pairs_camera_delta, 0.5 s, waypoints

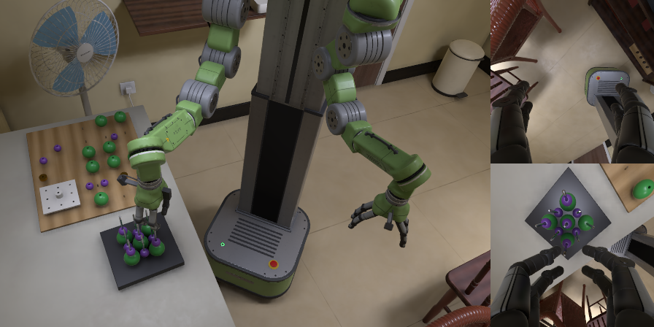R -250 146 1174, -8 67 74, 26 -70 67, 30, tips 18 -23 147, 18 23 146, -18 23 146, -18 -22 146. L 383 190 1233, -8 67 74, -93 -33 19, 126, tips 18 74 147, 18 -74 147, -18 -74 147, -18 74 147. Base. Camera 1993, 8 -67 -74

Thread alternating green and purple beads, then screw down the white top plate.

R: position x=-105 y=-94 z=+93 rotation rx=+2.2 ry=-13.6 rz=-15.5 grip=+1 thumb thumb_x=+0 thumb_y=+0 thumb_z=+0 index index_x=+0 index_y=+0 index_z=+0 middle middle_x=+0 middle_y=+0 middle_z=+0 ring ring_x=+0 ring_y=+0 ring_z=+0 | L: position x=-1 y=-1 z=+0 rotation rx=-0.1 ry=+0.0 rz=-0.1 | base forward=+0 left=+0 turn_left=+0.0
